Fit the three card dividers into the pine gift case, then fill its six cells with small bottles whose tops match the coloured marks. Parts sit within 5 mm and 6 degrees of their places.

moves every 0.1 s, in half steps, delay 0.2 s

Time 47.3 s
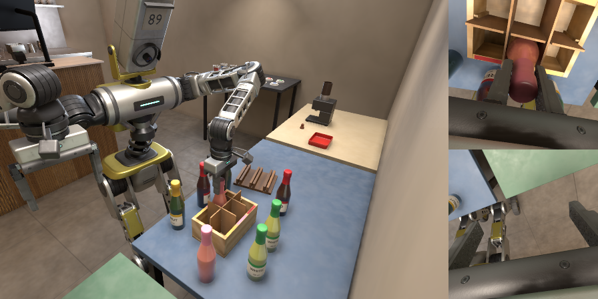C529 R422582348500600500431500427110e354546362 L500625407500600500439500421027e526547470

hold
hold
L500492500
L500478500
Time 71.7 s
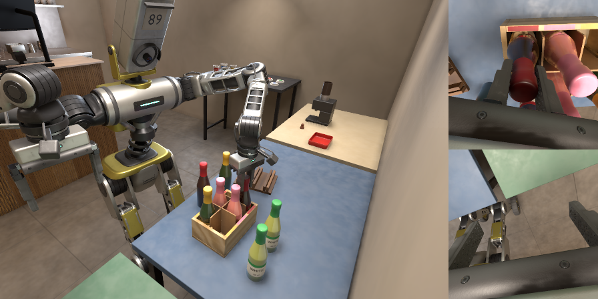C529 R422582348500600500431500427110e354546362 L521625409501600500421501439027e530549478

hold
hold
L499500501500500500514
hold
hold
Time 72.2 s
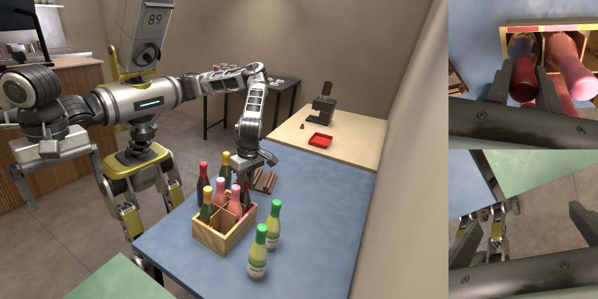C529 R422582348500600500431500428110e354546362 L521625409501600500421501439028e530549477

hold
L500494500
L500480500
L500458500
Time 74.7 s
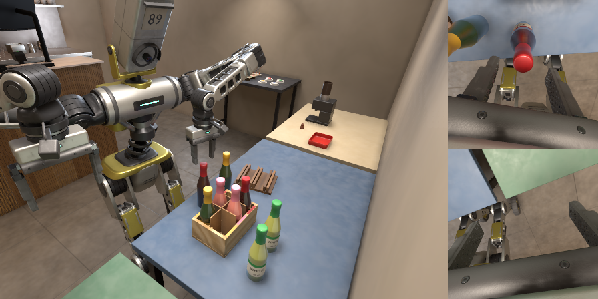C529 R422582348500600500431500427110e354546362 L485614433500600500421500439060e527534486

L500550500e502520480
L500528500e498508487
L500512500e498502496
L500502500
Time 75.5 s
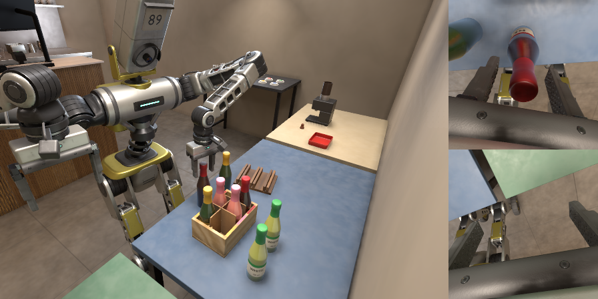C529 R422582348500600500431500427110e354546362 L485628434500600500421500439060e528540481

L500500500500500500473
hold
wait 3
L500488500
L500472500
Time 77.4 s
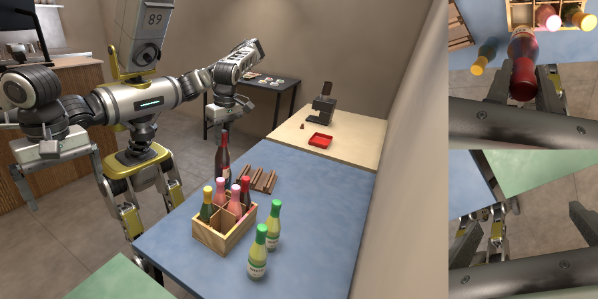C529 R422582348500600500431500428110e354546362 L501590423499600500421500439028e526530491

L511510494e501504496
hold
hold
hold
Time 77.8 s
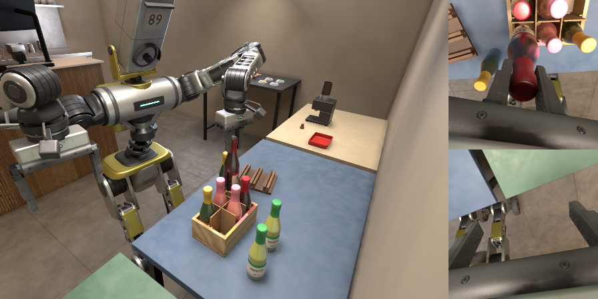C529 R422582348500600500431500427110e354546362 L509593418500600500421500439028e527533488

hold
L499508501
L497520503
L497532503
L500536500
L501544499
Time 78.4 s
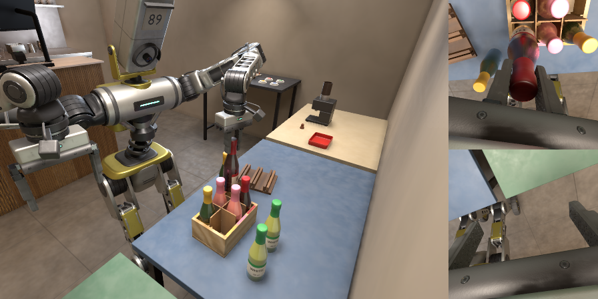C529 R422582348500600500431500427110e354546362 L509595419500600500421500439028e527534488

L500552497
L499562499
L500566500
L499570501
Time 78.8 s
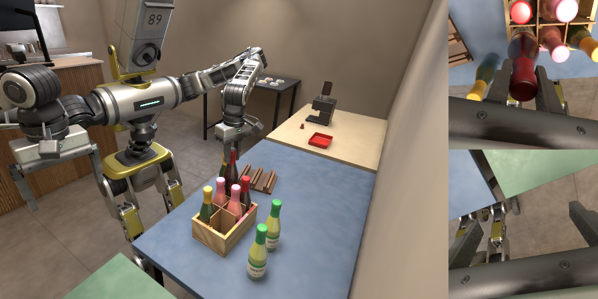C529 R422582348500600500431500428110e354546362 L509605418500600500421500439028e529538486

L499568501501500501500
L500550500e503518486
L500530500
L500510500
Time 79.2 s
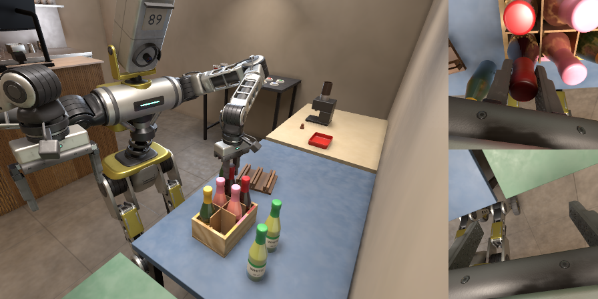C529 R422582348500600500431500427110e354546362 L509621418500600500421500439028e531544484

L499502501
hold
hold
L500500500500500500514
hold
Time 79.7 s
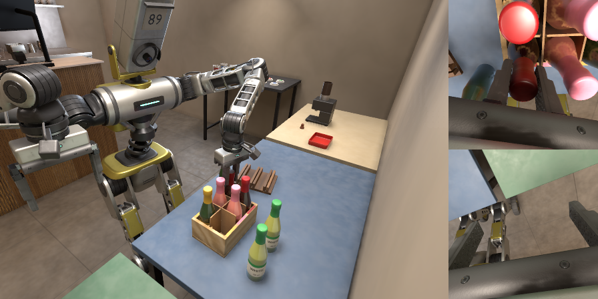C529 R422582348500600500431500427110e354546362 L509625418499600500421500439028e531546482

hold
hold
L500492500
L500478500
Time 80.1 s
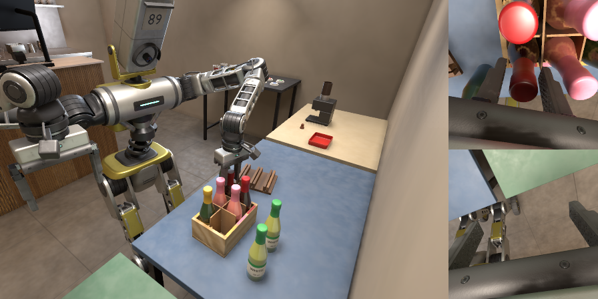C529 R422582348500600500431500427110e354546362 L509625418500600500421500439042e531546482

L500456503
L500432506
L498428526
L494444555
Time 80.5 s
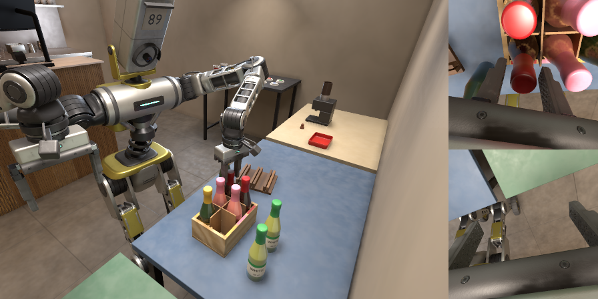C529 R422582348500600500431500428110e354546362 L509620418500600500421500439042e531544484

L493470582500500500510
L492490601
L492504606500500500508e505502599
L491512602
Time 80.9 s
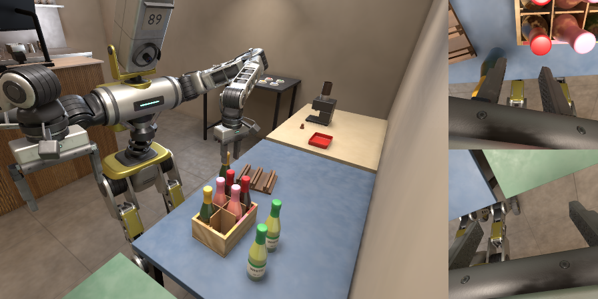C529 R422582348500600500431500427110e354546362 L508608429500600500421500439052e531539496

L492516584
L495520554
L498516526
L499508507
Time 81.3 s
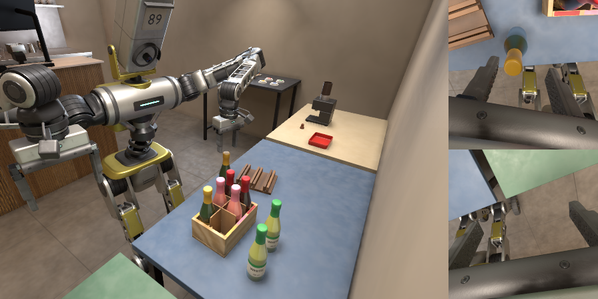C529 R422582348500600500431500427110e354546362 L506610450500600499421499439060e532541516

hold
hold
hold
L501514501
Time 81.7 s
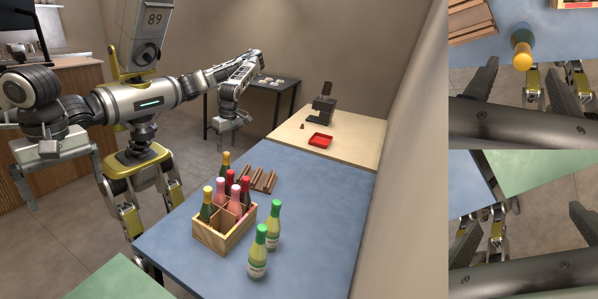C529 R422582348500600500431500428110e354546362 L506612453500600500421500439060e532543519

L501532501
L500552500
L500564500
L499558501500500497500
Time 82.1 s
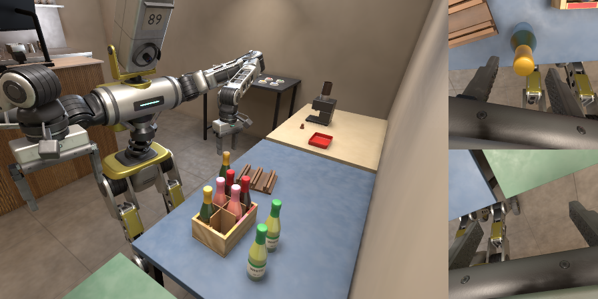C529 R422582348500600500431500427110e354546362 L506617453500600500421500439060e533544518

L500540500
L500520500500500500500e501502493
hold
L500500500
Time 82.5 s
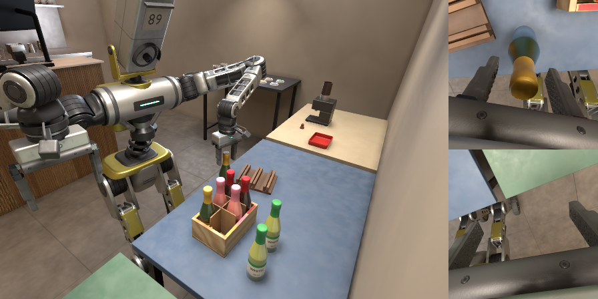C529 R422582348500600500431500427110e354546362 L506627453501600500421501439060e535548515

L500500500500500500460
L500500500500500500460
L500500500500500500460
L500500500500500500473
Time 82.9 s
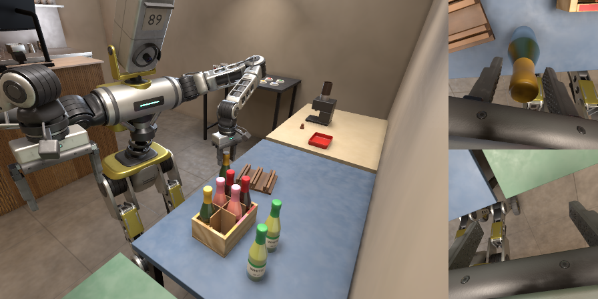C529 R422582348500600500431500427110e354546362 L506628453500600500421500439036e535548514

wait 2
L500488500
L500474500
L498448496
L497424494
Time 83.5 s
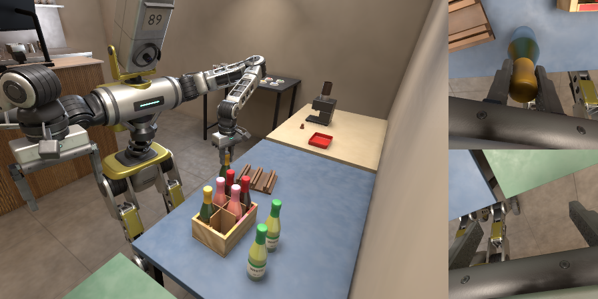C529 R422582348500600500431500427110e354546362 L506627453500600501421500439027e535548514

L495406485
L492398476e483452495
L489398465e480446481
L485400458
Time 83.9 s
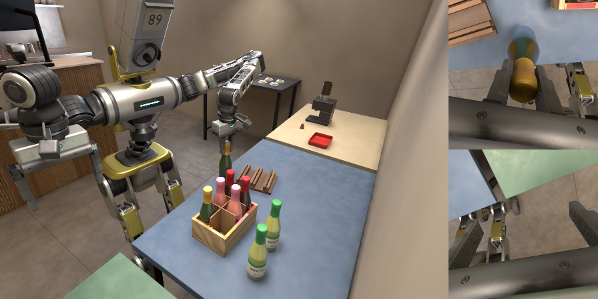C529 R422582348500600500431500428110e354546362 L506615453500600501421500439027e533543517

L481406448
L480410440
L479416433
L477420428
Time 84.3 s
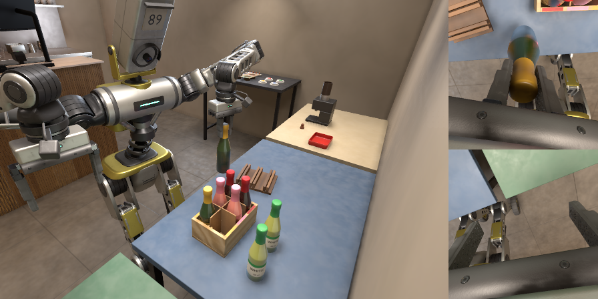C529 R422582348500600500431500428110e354546362 L502592443500600501421500439027e528532510

L480426423e465462430
L484434415e462468424
L492444407e462480419
L501458401e461492413
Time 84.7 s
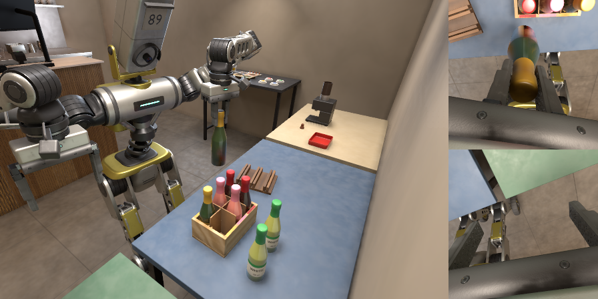C529 R422582348500600500431500428110e354546362 L498575428500600501421501439027e522523495

L512476398497500500500e463504412
L521494398e464518413
L525518408e470528419
L522542422
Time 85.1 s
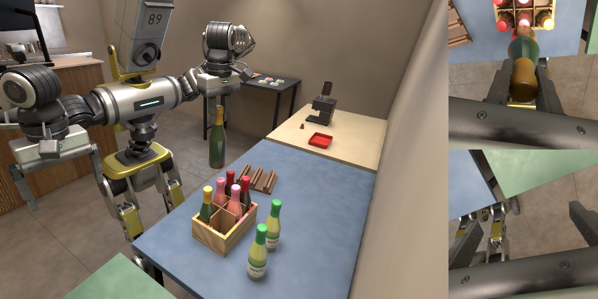C529 R422582348500600500431500427110e354546362 L497566410500600501421500439027e514521477

L519568440
L515586456
L511590471
L505580486
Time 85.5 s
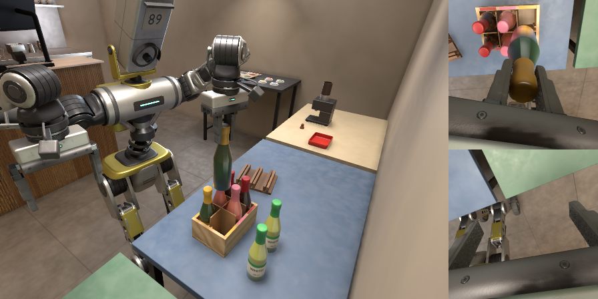C529 R422582348500600500431500427110e354546362 L501574390500600500421500439027e509529462

L501556496
L501534499
L500514500
hold
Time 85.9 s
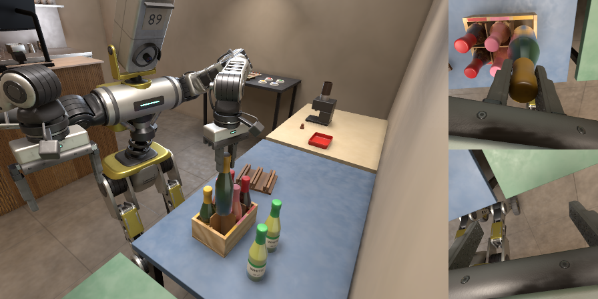C529 R422582348500600500431500427110e354546362 L503591386500600500421500439027e511536458

hold
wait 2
L500508500
L500520500503500500500
L501532501
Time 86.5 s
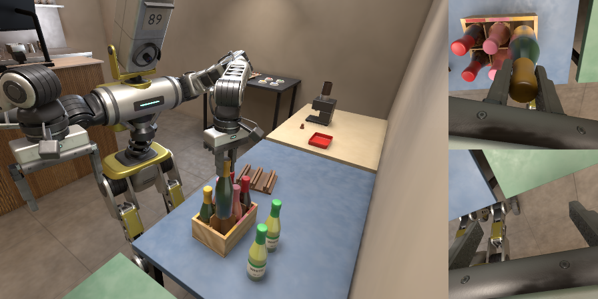C529 R422582348500600500431500428110e354546362 L503593386500600500421500439027e512537458

L500538500
L500546503
L500552503
L500560503
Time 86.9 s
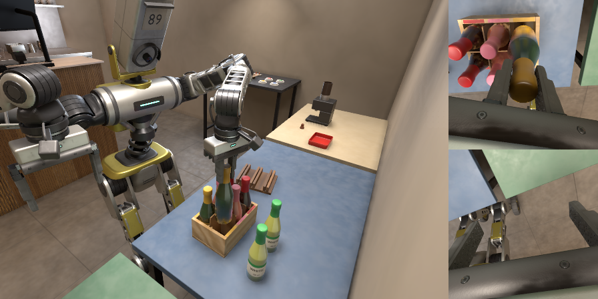C529 R422582348500600500431500428110e354546362 L503600386500600501421501439027e513540457

L499566501
L500570500e504526493
L500568500e501526490
L499552501
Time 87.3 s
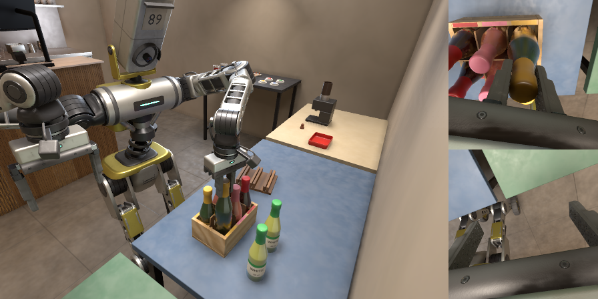C529 R422582348500600500431500427110e354546362 L503613386500600501421501439027e515545456

L499530501
L500510500
hold
hold
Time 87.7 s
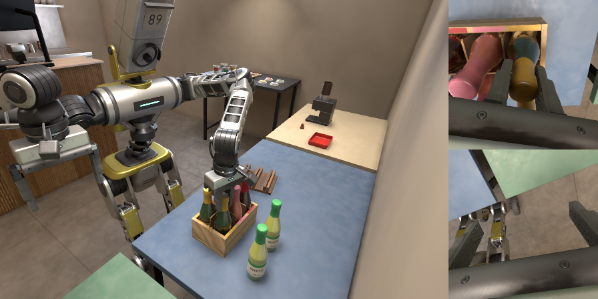C529 R422582348500600500431500428110e354546362 L503625386500600501421501439027e515550454

L500500500500500500514
hold
hold
hold
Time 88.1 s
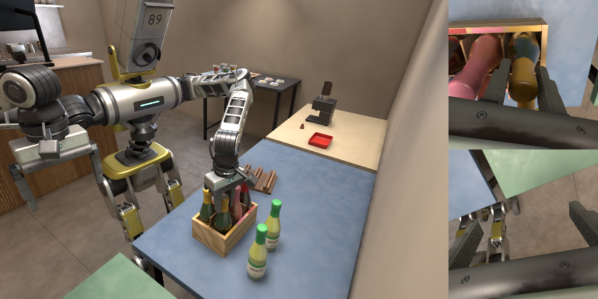C529 R422582348500600500431500427110e354546362 L503625386500600501421501439042e515551454

L499498501
L499488501
L500470500
L500444500
L502420504
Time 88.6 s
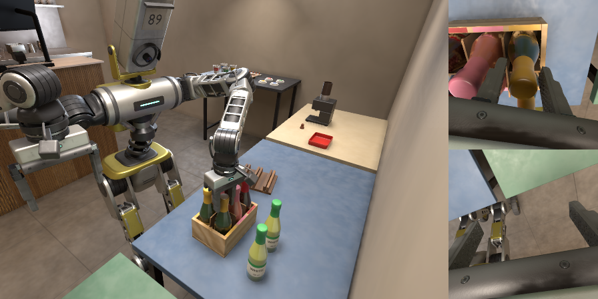C529 R422582348500600500431500427110e354546362 L503623386500600501421501439041e515550454

L508416521
L514424544500500500509
L523450569
L527474587499500501531
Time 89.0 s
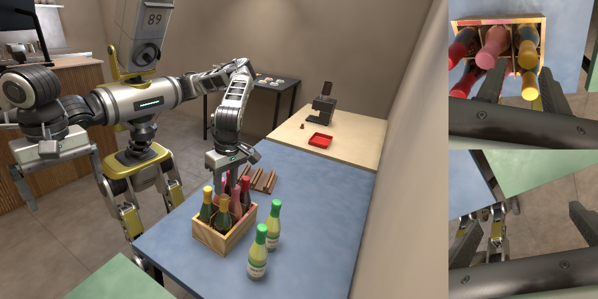C529 R422582348500600500431500428110e354546362 L504608389500600501421501439044e515543458

L530492598
L532496603500500500528e537482597
L533498601e529486597
L532500600
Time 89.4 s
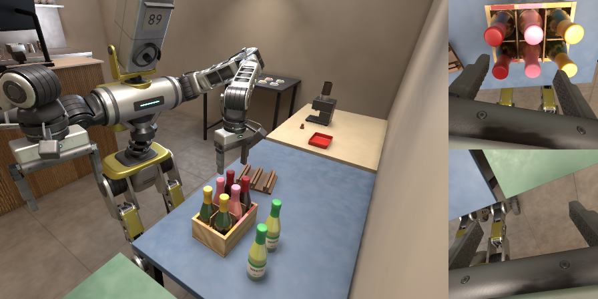C529 R422582348500600500431500427110e354546362 L510602408500600500421500439096e524536475

L532500600
L532500603
L530500601
L532500600
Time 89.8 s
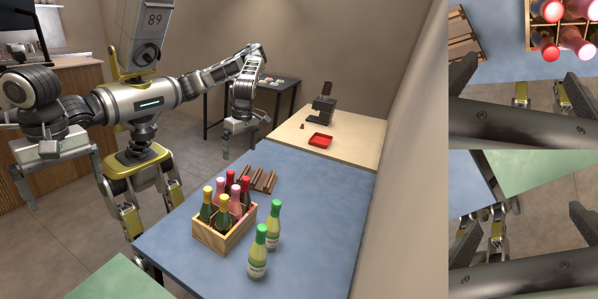C529 R422582348500600500431500427110e354546362 L517602430500600499421500439108e530535497

L530502593e498524600
L527506584e493528588
L518512559e494526564
L511516535
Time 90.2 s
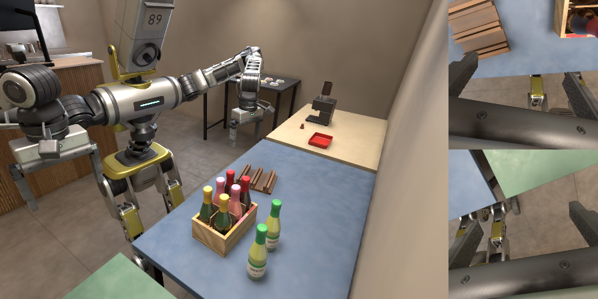C529 R422582348500600500431500427110e354546362 L523602450500600499421500439108e531540520

L505510513
hold
hold
hold
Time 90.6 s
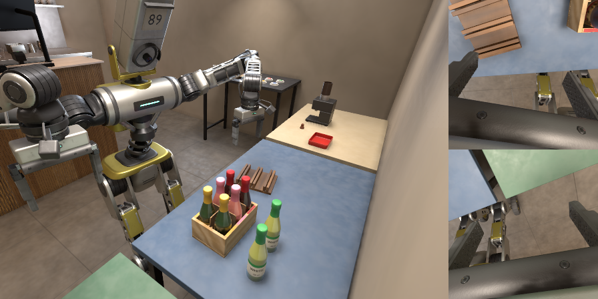C529 R422582348500600500431500428110e354546362 L525605457500600500421500439108e530544529

hold
hold
hold
hold
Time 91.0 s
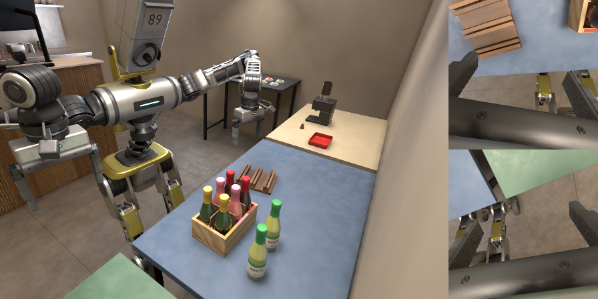C529 R422582348500600500431500428110e354546362 L525605457500600500421500439108e530544529

hold
hold
hold
hold
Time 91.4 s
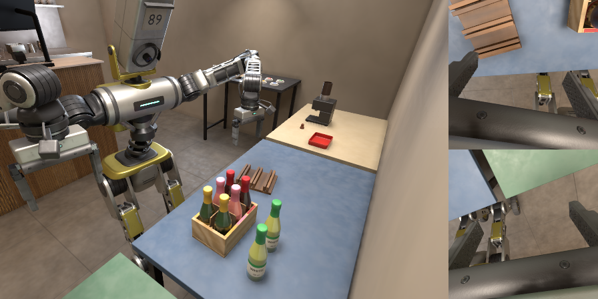C529 R422582348500600500431500427110e354546362 L525605457500600500421500439108e530544529

done
